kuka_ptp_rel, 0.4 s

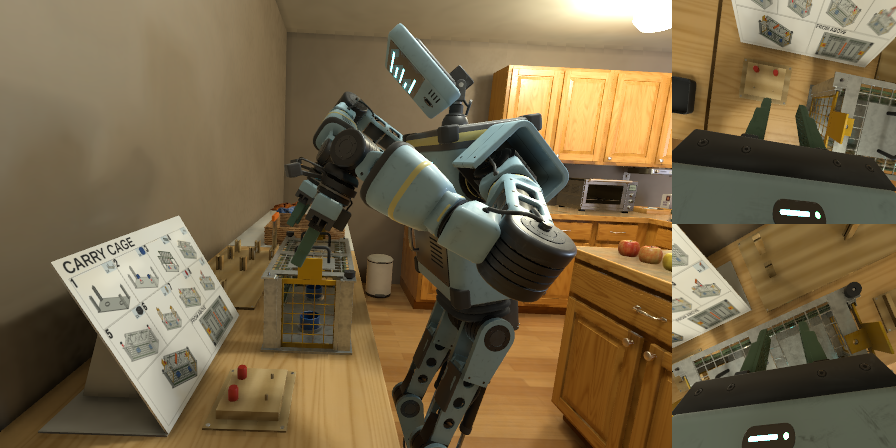R joints 136 2 -122 103 -88 66 113, 462 -6 1099, 47 -15 -87, -29 -96 0, 40. L joints 55 64 -28 123 -115 96 34, 448 358 1095, 44 -1 -90, -12 -99 -5, 36. Torso joints 506. Base. Camera 455 997 1270, -11 -98 -17, -99 10 5

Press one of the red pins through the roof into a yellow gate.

R: PTP_REL {A1 5.12, A2 12.40, A3 -5.81, A4 11.77, A5 -2.99, A6 -1.52, A7 2.71}
L: PTP_REL {A1 2.29, A2 -4.82, A3 -6.88, A4 -10.81, A5 -1.66, A6 -0.26, A7 -18.98}
